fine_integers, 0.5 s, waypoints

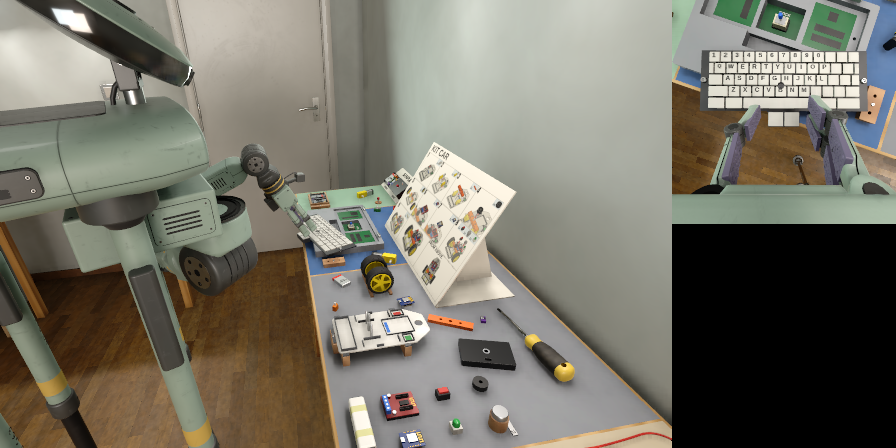R 520 261 69, 47 -2 -88, -4 -100 0, 59. Base. Camera 125 -665 555, 43 79 -44, 86 -50 -5
51986,26078,6888,30404,-613,7611,5941,0,0,0

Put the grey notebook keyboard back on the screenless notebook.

52030,26070,4462,30416,-623,7559,5941,4,-4,-1
